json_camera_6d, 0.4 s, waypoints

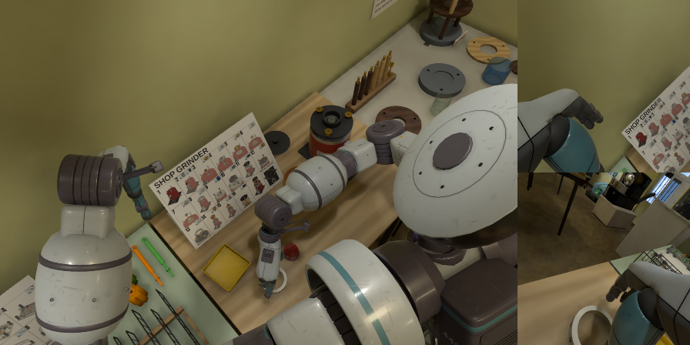R 45 329 1162, 9 53 85, -30 82 -48, 70, tips 21 -3 153, 22 119 155, 9 55 93. L -281 36 833, 9 53 84, 45 73 -51, 119, tips 21 14 152, 30 -130 154, 6 -130 154. Base. Camera 1208, -9 -53 -85
{"right": {"position": [0.045, 0.329, 1.162], "rotation": [0.950, 0.211, -0.228, -0.299, 0.823, -0.483], "gripper": 0.070, "thumb": [0.021, -0.003, 0.153], "index": [0.022, 0.119, 0.155], "middle": [0.009, 0.055, 0.093]}, "left": {"position": [-0.281, 0.036, 0.833], "rotation": [0.888, -0.426, 0.174, 0.452, 0.735, -0.506], "gripper": 0.119, "thumb": [0.021, 0.014, 0.152], "index": [0.030, -0.130, 0.154], "middle": [0.006, -0.130, 0.154]}, "base": [0.000, 0.000, 0.000]}

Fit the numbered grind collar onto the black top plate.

{"right": {"position": [0.048, 0.343, 1.184], "rotation": [0.950, 0.212, -0.228, -0.300, 0.819, -0.490], "gripper": 0.070, "thumb": [0.022, -0.003, 0.153], "index": [0.022, 0.119, 0.154], "middle": [0.009, 0.055, 0.092]}, "left": {"position": [-0.282, 0.036, 0.833], "rotation": [0.888, -0.425, 0.174, 0.451, 0.735, -0.506], "gripper": 0.119, "thumb": [0.021, 0.014, 0.152], "index": [0.030, -0.130, 0.154], "middle": [0.006, -0.130, 0.154]}, "base": [0.000, 0.000, -0.001]}
